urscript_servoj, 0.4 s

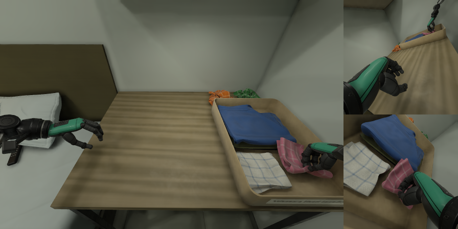R joints 42 108 -61 113 87 -34 14, 387 -483 839, -16 -1 -99, 99 -1 -16, 0, tips 12 46 121, 18 59 125, 4 61 125, -13 55 122, -27 56 109. L joints 14 55 0 93 114 -72 -57, 470 291 879, 1 -48 -87, -52 74 -42, 31, tips 15 -24 124, 21 -70 125, 4 -70 125, -13 -70 122, -28 -72 109. Torso joints 225. Base. Head 0 32. Camera 154 0 1285, 76 0 -65, 0 -100 0
servoj([0.7351, 1.8904, -1.0608, 1.9763, 1.5152, -0.5898, 0.2486]) # right
rq_move(255) # right
set_thumb([0.012, 0.046, 0.121]) # right
set_index([0.018, 0.059, 0.125]) # right
set_middle([0.004, 0.061, 0.125]) # right
set_ring([-0.013, 0.055, 0.122]) # right
set_little([-0.027, 0.056, 0.109]) # right
servoj([0.2431, 0.9575, 0.0002, 1.6239, 1.9966, -1.2650, -0.9872]) # left
rq_move(173) # left
set_thumb([0.015, -0.024, 0.124]) # left
set_index([0.021, -0.070, 0.125]) # left
set_middle([0.004, -0.070, 0.125]) # left
set_ring([-0.013, -0.070, 0.122]) # left
set_little([-0.028, -0.072, 0.109]) # left
set_torso([0.225])
set_base([0.000, 0.000, 0.0000])
set_head([-0.0003, 0.5606])

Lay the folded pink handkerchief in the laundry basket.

servoj([0.7086, 1.9192, -1.1231, 2.0059, 1.4816, -0.5125, 0.2703]) # right
set_thumb([0.020, 0.071, 0.107]) # right
set_index([0.020, 0.041, 0.117]) # right
set_middle([0.004, 0.050, 0.121]) # right
set_ring([-0.013, 0.055, 0.121]) # right
rq_move(172) # left
set_thumb([0.015, -0.023, 0.124]) # left
set_index([0.021, -0.069, 0.125]) # left
set_middle([0.004, -0.069, 0.125]) # left
set_ring([-0.013, -0.069, 0.122]) # left
